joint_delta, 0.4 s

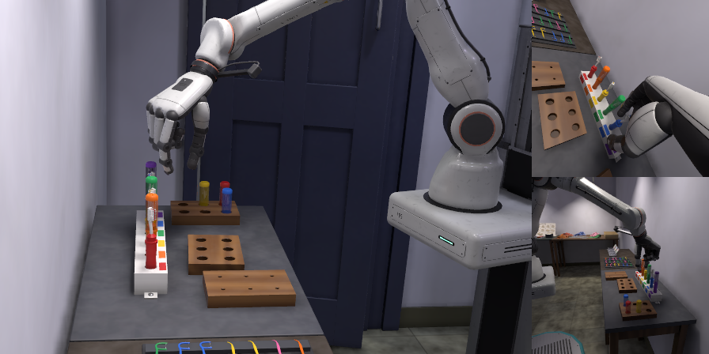R joints 34 24 95 29 55 -98, 641 -237 179, 1 1 -100, 92 39 1, 27, tips 21 33 177, 22 100 178, 9 62 105, -14 57 93, -30 55 84. Torso joints 488. Base. Camera 1148 1167 588, -43 -86 -28, -90 44 6

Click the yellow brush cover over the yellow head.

R598528504500545382501t500500500i500500500m500501500r500500500l500500500 B500500500
